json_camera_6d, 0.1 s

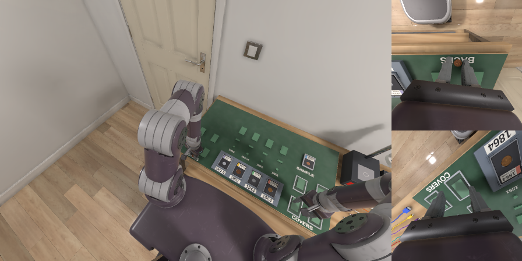R 485 348 689, 0 55 83, -52 -71 47, 57. L -11 144 894, 0 56 83, -72 -58 39, 26. Base. Head 31 56. Camera 1646, 0 -56 -83
{"right": {"position": [0.485, 0.348, 0.689], "rotation": [-0.856, 0.431, -0.285, -0.517, -0.713, 0.474], "gripper": 0.057}, "left": {"position": [-0.011, 0.144, 0.894], "rotation": [-0.696, 0.597, -0.400, -0.718, -0.578, 0.388], "gripper": 0.026}, "base": [0.000, 0.000, 0.000], "head": [0.550, 0.979]}

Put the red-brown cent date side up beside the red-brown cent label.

{"right": {"position": [0.485, 0.348, 0.689], "rotation": [-0.856, 0.431, -0.285, -0.517, -0.712, 0.474], "gripper": 0.057}, "left": {"position": [-0.013, 0.145, 0.897], "rotation": [-0.696, 0.596, -0.401, -0.718, -0.578, 0.387], "gripper": 0.023}, "base": [0.000, 0.000, 0.001], "head": [0.549, 0.979]}
